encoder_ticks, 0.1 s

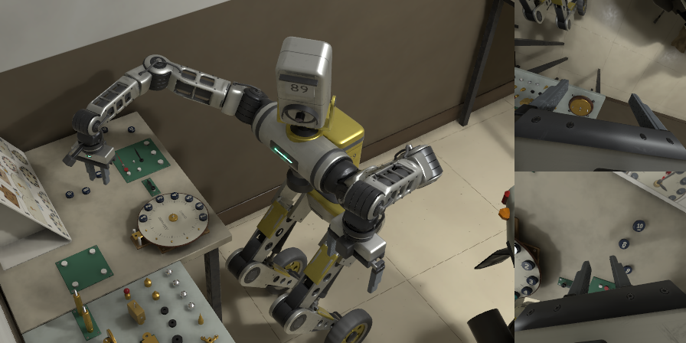R joints 117 48 -114 74 -72 91 -7, 516 -340 79, 0 1 -100, 48 -87 -1, 35. L joints 0 143 4 67 140 -111 -11, 325 466 334, 0 0 -100, 0 100 0, 110. Torso joints 233. Base. Camera 1021 1009 1469, -45 -55 -70, -78 62 1
3376,2599,750,2892,1229,3087,1972,35,2050,3674,2095,2806,3640,785,1918,110,233,0,0,2048

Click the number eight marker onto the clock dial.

3320,2576,745,2751,1216,3066,1919,35,2050,3674,2095,2806,3640,786,1918,110,233,0,0,2048
